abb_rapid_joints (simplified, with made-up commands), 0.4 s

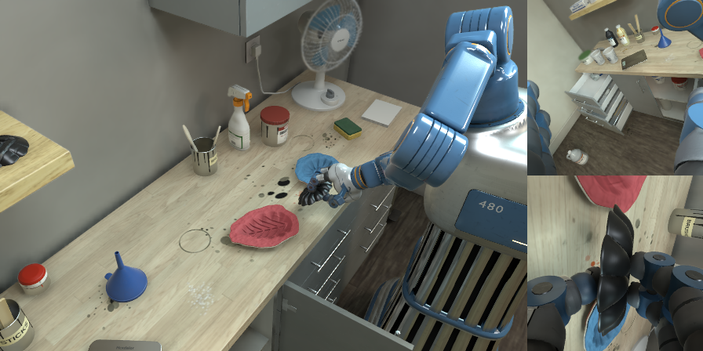R joints 3 95 -37 133 40 -57 69, 158 -423 91, 3 -76 -65, -5 -66 75, 13, tips 0 -16 112, 15 19 116, -15 20 116. L joints 3 11 -18 146 92 60 -100, 375 95 491, 51 -83 -23, -82 -39 -42, 115, tips 0 72 116, 15 -71 117, -15 -71 117. Torso joints 363. Camera 1006 -164 912, -67 -34 -66, -46 89 1
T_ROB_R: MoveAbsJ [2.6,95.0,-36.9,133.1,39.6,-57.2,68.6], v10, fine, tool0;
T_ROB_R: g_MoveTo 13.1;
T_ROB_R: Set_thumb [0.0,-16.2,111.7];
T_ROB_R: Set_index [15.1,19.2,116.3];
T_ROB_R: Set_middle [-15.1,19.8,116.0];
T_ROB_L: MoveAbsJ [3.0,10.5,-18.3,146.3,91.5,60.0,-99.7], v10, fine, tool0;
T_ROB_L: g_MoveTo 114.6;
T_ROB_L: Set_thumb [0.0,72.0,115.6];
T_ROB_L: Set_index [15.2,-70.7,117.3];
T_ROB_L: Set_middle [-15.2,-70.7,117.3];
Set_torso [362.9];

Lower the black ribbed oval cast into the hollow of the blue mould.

T_ROB_R: MoveAbsJ [1.1,95.1,-48.3,134.8,24.4,-48.0,53.3], v150, fine, tool0;
T_ROB_R: g_MoveTo 0.1;
T_ROB_R: Set_thumb [0.0,-8.5,107.5];
T_ROB_R: Set_index [15.2,6.5,109.2];
T_ROB_R: Set_middle [-14.9,8.0,109.2];
T_ROB_L: MoveAbsJ [3.0,10.5,-18.3,146.3,91.6,59.9,-99.8], v10, fine, tool0;
